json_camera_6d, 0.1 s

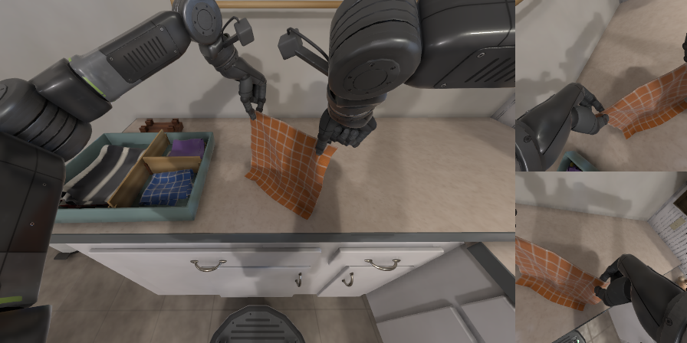R 138 -48 368, -15 64 75, 71 -46 53, 0, tips 15 41 123, 16 54 124, 7 45 63, -10 43 56, -22 42 51. L -8 -155 465, 7 80 60, -71 46 -54, 0, tips 17 -40 123, 16 -54 124, 7 -45 63, -10 -43 56, -22 -42 51. Base. Head 0 42. Camera 435, 0 -72 -69
{"right": {"position": [0.138, -0.048, 0.368], "rotation": [-0.693, -0.609, 0.387, 0.706, -0.464, 0.534], "gripper": 0.000, "thumb": [0.015, 0.041, 0.123], "index": [0.016, 0.054, 0.124], "middle": [0.007, 0.045, 0.063], "ring": [-0.010, 0.043, 0.056], "little": [-0.022, 0.042, 0.051]}, "left": {"position": [-0.008, -0.155, 0.465], "rotation": [0.705, 0.382, -0.598, -0.706, 0.462, -0.537], "gripper": 0.000, "thumb": [0.017, -0.040, 0.123], "index": [0.016, -0.054, 0.124], "middle": [0.007, -0.045, 0.063], "ring": [-0.010, -0.043, 0.056], "little": [-0.022, -0.042, 0.051]}, "base": [0.000, 0.000, 0.000], "head": [0.001, 0.733]}

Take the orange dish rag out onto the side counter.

{"right": {"position": [0.150, -0.051, 0.383], "rotation": [-0.690, -0.614, 0.384, 0.705, -0.450, 0.547], "gripper": 0.000, "thumb": [0.016, 0.053, 0.118], "index": [0.019, 0.042, 0.119], "middle": [0.007, 0.045, 0.063], "ring": [-0.011, 0.042, 0.057], "little": [-0.021, 0.042, 0.051]}, "left": {"position": [0.004, -0.157, 0.481], "rotation": [0.707, 0.385, -0.593, -0.705, 0.449, -0.549], "gripper": 0.000, "thumb": [0.017, -0.053, 0.118], "index": [0.019, -0.043, 0.119], "middle": [0.007, -0.045, 0.063], "ring": [-0.011, -0.042, 0.056], "little": [-0.021, -0.041, 0.052]}, "base": [0.000, 0.000, 0.000], "head": [0.001, 0.733]}
